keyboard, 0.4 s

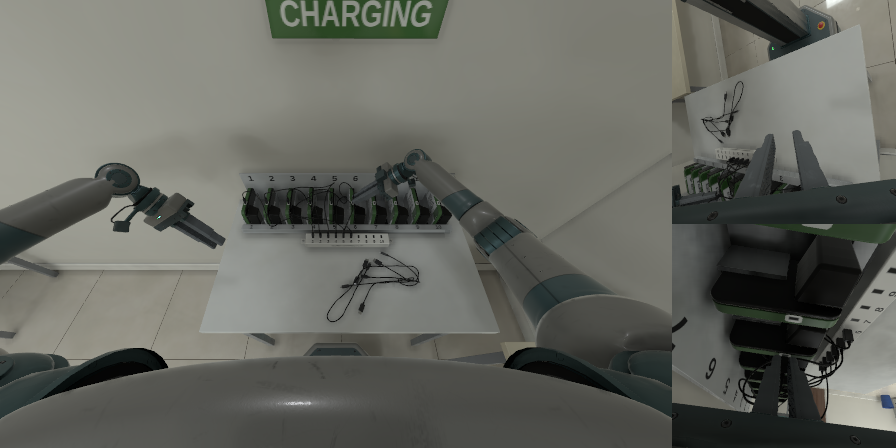R 80 673 570, -71 70 1, -1 1 -100, 11. L -352 582 327, 55 82 -15, -83 55 0, 27. Base. Head 0 56. Camera 804, 0 83 56, 100 0 0

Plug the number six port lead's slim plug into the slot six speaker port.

R> f3 x11
